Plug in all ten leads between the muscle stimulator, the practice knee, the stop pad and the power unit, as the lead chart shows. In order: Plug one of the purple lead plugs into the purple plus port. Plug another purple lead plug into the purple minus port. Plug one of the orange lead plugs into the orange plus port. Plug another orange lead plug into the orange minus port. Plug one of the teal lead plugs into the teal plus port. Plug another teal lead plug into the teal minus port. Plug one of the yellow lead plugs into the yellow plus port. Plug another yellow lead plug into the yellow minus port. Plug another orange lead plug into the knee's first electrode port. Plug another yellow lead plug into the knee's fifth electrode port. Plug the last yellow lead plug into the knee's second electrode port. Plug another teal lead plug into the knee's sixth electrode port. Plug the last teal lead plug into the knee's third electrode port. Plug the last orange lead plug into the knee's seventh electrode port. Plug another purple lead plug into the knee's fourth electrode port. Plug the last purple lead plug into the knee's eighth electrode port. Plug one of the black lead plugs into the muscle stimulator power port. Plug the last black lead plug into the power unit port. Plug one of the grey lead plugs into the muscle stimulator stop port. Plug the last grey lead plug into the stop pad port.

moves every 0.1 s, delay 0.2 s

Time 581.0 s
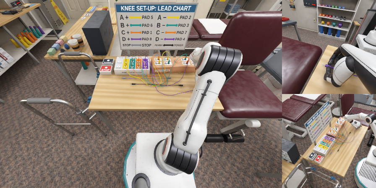C554 R629658370546589499499500400000t525552653i526580656m509562599r486557588l470557579e561554319 E500554

R500496499t500509497i501492496m500501497
R500489500t501515494i503486493m500501497r499502498
R500478501502501501500t502517492i503484491m500501497r499501497l500501498
R499471501504503503500t501513494i502488494m500501496r499501497l500501497
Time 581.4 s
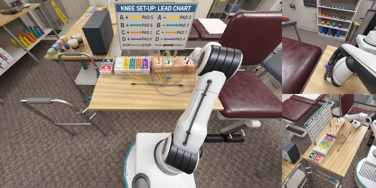C554 R629657370546589499499499400000t525553653i526579655m509562594r486558584l470558576e561554319 E500554

R499470501507506506500t501509496i501491496m500501496r500501496
R499472502509508509500r500502498l500501498
R500475503511510510500t502511495i502489495r500502498
R500479503511510510500t502514493i502487493
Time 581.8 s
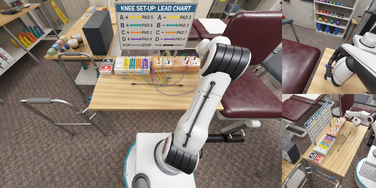C554 R629647371541591502494505400000t524553654i526579656m510564590r486559581l469559573e561550315 E500554

R499480504511510510500t503516492i503486492
R499480506512509511500t503517491i504484491
R499481506512509511500t503518490i504483490
R498482507511510510500
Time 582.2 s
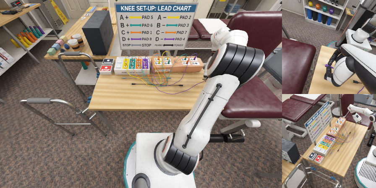C554 R628637373528595512477519405000t524553654i526579656m510564589r486561579l469560572e564547310 E500554

R498483509511510510500t504520489i495484490
R498483510512509511500
R497484511512509511500
R496486512512509510500
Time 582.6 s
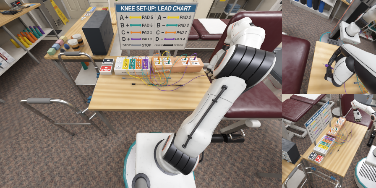C554 R626629378515595527457531415000t523554654i526578656m510564589r486561579l469560572e568547307 E500554

R496488513512510510500
R497489514512510510500
R496490515512509511500
R496491515512509511500
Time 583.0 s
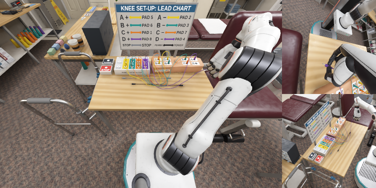C554 R624623385506591542440536429000t523554654i527578656m510564589r486561579l469560572e571547305 E500554

R495492516513510510500
R495494516513510510500
R495495516513510511500t506519490
R496496516512509510500
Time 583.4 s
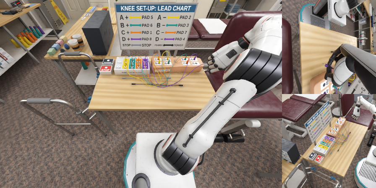C554 R623619392500584554426537443000t523554654i527578656m510564589r486561579l469560572e574547303 E500554

R495497517512509510500
R495498517513510510500
R495499517513510510500
R494499516513510510500
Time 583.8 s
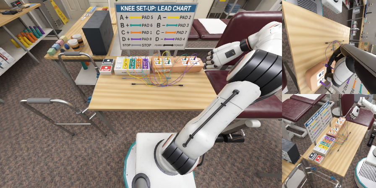C554 R620617402496572570412531463000t524554654i527578656m510564589r486561579l469560572e576547301 E500554

R495500517513510510500
R495501516513510510500
R495502516512510510500
R494503517512510511500
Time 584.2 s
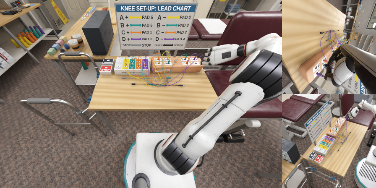C554 R619616411498558582404522482000t524554654i527578656m510564589r486561579l469560572e576546298 E500554

R494505518512510510500
R494508519512510509500
R495512520510508508500
R497516520508506506500
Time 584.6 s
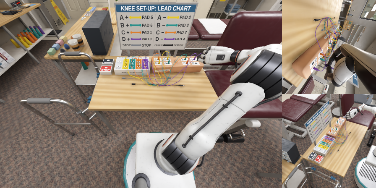C554 R617616419503545589400509498000t524554654i527578656m510564589r486561579l469560572e576546298 E500554

R498516517
R498514512502501501500
R498508506t504519490i503481489
Rt503519491i502482490
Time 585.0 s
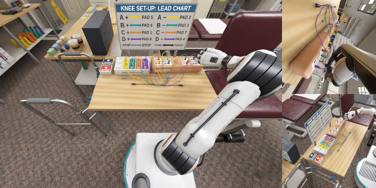C554 R616622428507535593400500508000t524554654i527578656m510564589r486561579l469560572e578549302 E500554

Rt503517492i503484491
Rt503513494i502488493m500501499r499501499l500500499
Rt502509496i496492495
hold
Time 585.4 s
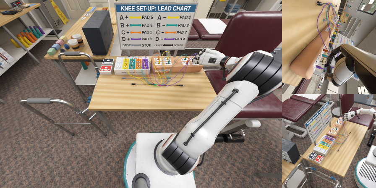C554 R616624430507535594400500508000t523554655i535577657m510564589r486561579l469560572e579551303 E500554

Ri498491495l501500500
Rm500499501l501500501
hold
hold
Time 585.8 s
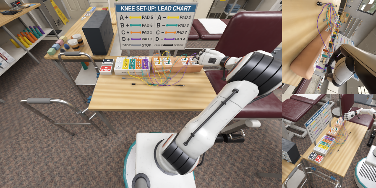C554 R616624430507535594400500508000t523554655i527579657m510565588r485561579l468560571e579550303 E500554

hold
hold
R500505499
R500510499
R500512499501501501500
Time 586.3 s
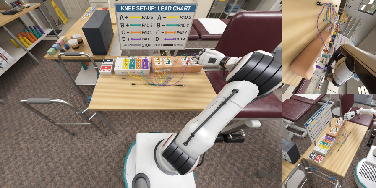C554 R616624430507535594400500508000t523554655i526579657m510564589r485561579l468560572e579550303 E500554

R500509499
R500507499
R499506499
R499506499
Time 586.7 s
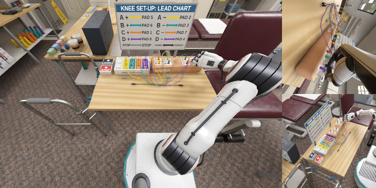C554 R616629430508534594400499509000t523553655i526579657m510564589r485561579l468560572e580552304 E500554

R499505499
R499503499
Rt503511495i502489494
Rt503513494i502487493
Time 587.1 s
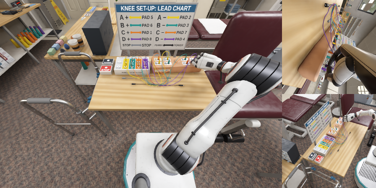C554 R616631430508534594400499509000t523554655i526579657m510564589r485561579l468560572e581553305 E500554

Rt504515493i503485492
Rt504516492i503484491
Rt505518490i504482489
Rt504520489i504480488
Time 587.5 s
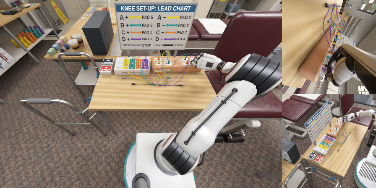C554 R616632430508534594400499509000t522554655i526579657m510564589r485561579l468560572e581553305 E500554

hold
hold
R500501498t505520489
hold
R501502499
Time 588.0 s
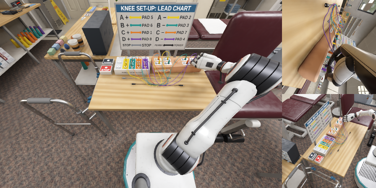C554 R616632430508534594400499509000t522554655i527579658m510564589r485561579l468560572e581553305 E500554

R500502500
R500503499
R500503498
R501503498
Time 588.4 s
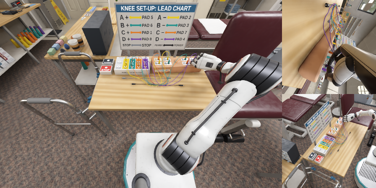C554 R616632430508534594400498509000t522554655i527579658m510564589r485561579l468560572e581553306 E500554

hold
hold
hold
hold
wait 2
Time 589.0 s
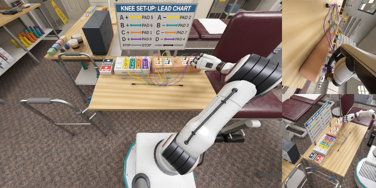C554 R616633430508534594400498509000t522554655i527579658m510564589r485561579l468560572e582554306 E500554

Rt502510495i501489494
Rt499500500i500499500l500500501
Rt500499500i500501500l500500501
R500501499t501498500i501502500l501500500
Rt501498500i500502500l501500500
Rt500497500i500503500
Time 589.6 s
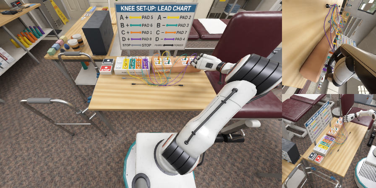C554 R616633429508534594400498509000t521553655i526580658m510564589r485561579l468560572e582554306 E500554

Rt501495500i499506499m500499506r500498505l501497503
R499498499i499505499m500499508l501498503
Rt502498500i499503499m499499508r501497510l501498506
Ri499500500m499500509r500499506l501499504
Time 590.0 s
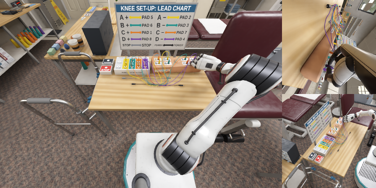C554 R616634429508534594400499509002t522550655i527584658m510563590r485561580l468559573e582554306 E500554

R499495500499499500500m499500508r500500505l502497505
R499490500498499502500m500498505r500500503l501497505
R499486500497500503500m500500503r500500503
R499486500497500503500m500500502r500500503
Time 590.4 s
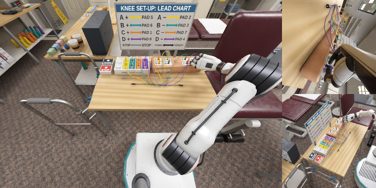C554 R616633429507535594400499508005t524548655i525587657m509562602r486558589l469556579e581554306 E500554

R499489500497499502500r500499502l501501502
Rr500499502
hold
Rl500501501
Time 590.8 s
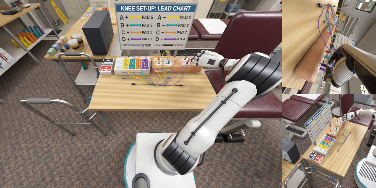C554 R616628430505539592400495508005t524548655i525587657m509561605r486558592l470554583e581553305 E500554

hold
hold
Rt500505500i500494500
hold
Ri501494499
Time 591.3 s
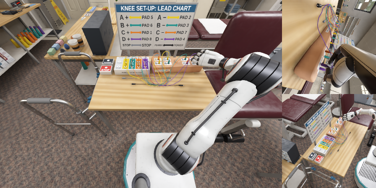C554 R616628430505539592400495507005t524548655i525587657m509561605r486557594l470556585e581553305 E500554

Rt500503500i501494499
Rt500503500i501494499
Rt500503500i500495500
Rt500504500i500495500
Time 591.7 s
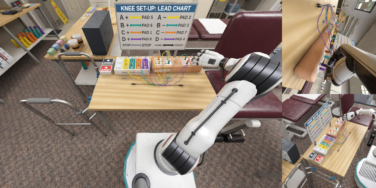C554 R616628430505539592400495507000t524554655i526579657m509561605r486557594l470556585e581553305 E500554

Rt500504500i500495500
Rt501503498i501496498
Rt501505497i501494497m500500498r500500498l500500498
Rm500500497r500500497l500500497
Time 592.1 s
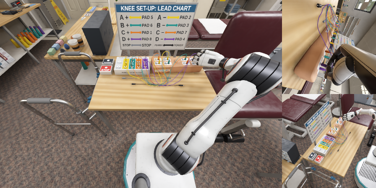C554 R616628430505539592400495507000t524556656i526576658m509561605r486557594l470556585e581553305 E500554

Ri501494497m500500497r500500497
Rt501506497m500500497r500501497l501501498
hold
Rt501508496i501493496m500500497r500501497l501501498
R499500499
